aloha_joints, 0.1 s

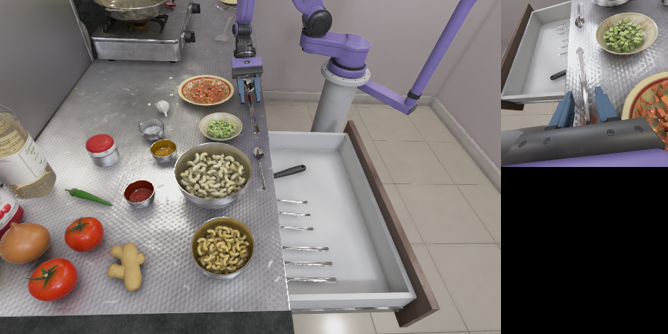R joints 55 -20 33 142 -103 -46 -166, 339 -104 174, 32 63 -70, 85 -52 -7, 39. Camera 847 453 669, -47 -49 -73, -76 64 6
[0.953, -0.352, 0.572, 2.473, -1.793, -0.810, -2.906, 0.42]

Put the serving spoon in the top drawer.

[0.952, -0.351, 0.582, 2.472, -1.783, -0.807, -2.920, 0.42]
